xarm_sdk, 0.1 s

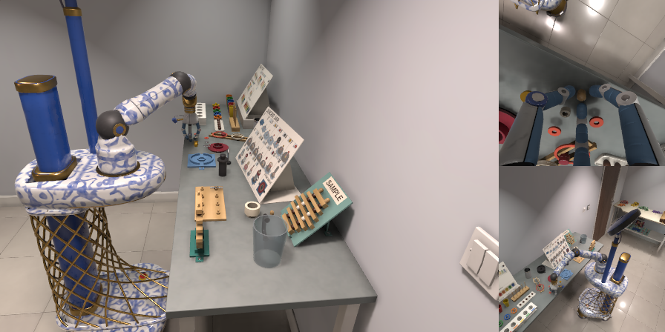R 323 522 15, 1 -1 -100, 7 100 0, 26, tips 0 -20 147, 19 11 147, -19 11 147. Base. Camera 375 -1175 701, 15 88 -45, 99 -14 5
arm.set_servo_cartesian([322.5, 522.0, 15.0, -179.8, 0.7, 176.3])
arm.set_gripper_position(158)
arm.move_thumb(0.0, -20.3, 147.0)
arm.move_index(18.8, 11.0, 146.6)
arm.move_middle(-18.7, 10.6, 146.8)
base.move(0.0, 0.0, 0.0)

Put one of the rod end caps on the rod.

arm.set_servo_cartesian([322.9, 522.5, 12.6, -179.9, 0.7, 176.3])
arm.set_gripper_position(108)
arm.move_thumb(0.0, -14.5, 146.9)
arm.move_index(14.3, 8.4, 146.5)
arm.move_middle(-14.2, 8.0, 146.7)
base.move(0.0, 0.1, 0.0)
